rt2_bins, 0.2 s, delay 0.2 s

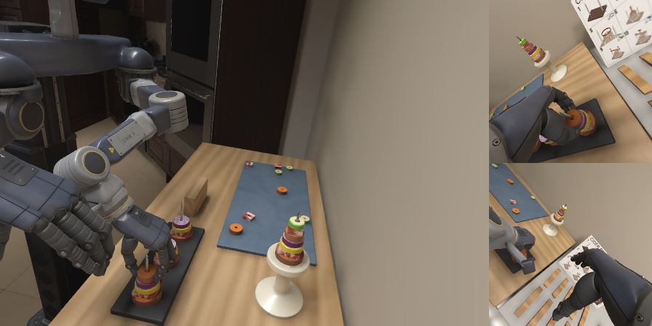R 443 -434 273, -1 1 -100, 88 48 0, 96, tips 15 -12 123, 21 106 124, 4 106 125, -13 107 122, -28 104 102. L 447 -254 81, 0 0 -100, -95 -32 0, 30, tips 15 -23 125, 24 -67 126, 6 -67 126, -10 -43 56, -22 -42 51. Base. Camera 717 -625 542, -24 88 -42, 94 32 12

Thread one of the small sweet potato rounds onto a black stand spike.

0 128 128 128 128 128 128 0 128 128 128 128 128 128 128 128 128 128 128 128 128 128 128 128 128 128 128 128 128 179 128 134 129 129 123 130 128 124 129 128 128 128 128 128 128 128 128 128
